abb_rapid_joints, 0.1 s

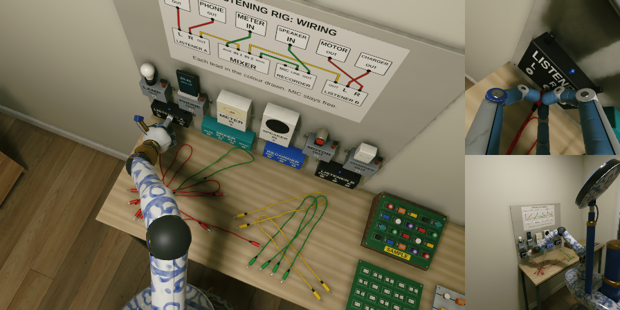R joints -13 39 30 98 69 -35 15, 663 309 112, 81 13 -56, 25 -96 13, 7, tips 0 -13 133, 7 4 129, -11 8 133. Torso joints 461. Base. Camera 199 -103 1282, 35 13 -93, 38 -92 1
MoveAbsJ [-12.8,39.4,29.9,98.2,69.1,-35.3,14.8], vmax, fine, tool0;
g_MoveTo 6.8;
Set_thumb [0.0,-12.7,133.2];
Set_index [6.9,3.6,129.2];
Set_middle [-11.2,8.0,132.6];
Set_torso [460.7];
Set_base [0.0,0.0,0.0];

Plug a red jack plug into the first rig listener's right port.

MoveAbsJ [-12.8,39.4,29.9,98.2,69.2,-35.4,14.7], vmax, fine, tool0;
g_MoveTo 0.0;
Set_thumb [0.0,-8.4,130.2];
Set_index [7.3,4.4,129.5];
Set_middle [-8.2,3.0,129.6];
